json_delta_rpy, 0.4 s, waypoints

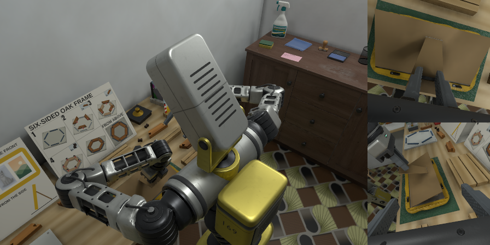R 411 -191 184, 2 88 -47, 100 -2 0, 110. L 333 21 121, 31 4 -95, 6 -100 -2, 23. Base. Camera -233 399 1014, 52 -52 -67, -72 -69 -3

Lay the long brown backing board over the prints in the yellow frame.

{"right": {"position": {"x": -0.1, "y": 0.2, "z": -0.1}}, "left": {"position": {"x": 3.0, "y": 2.3, "z": -4.9}, "rotation": {"roll": -1.7, "pitch": 3.5, "yaw": -0.1}, "grip": 0.00}, "base": {"forward": -0.1, "left": 0.0, "turn_left": 0.0}}
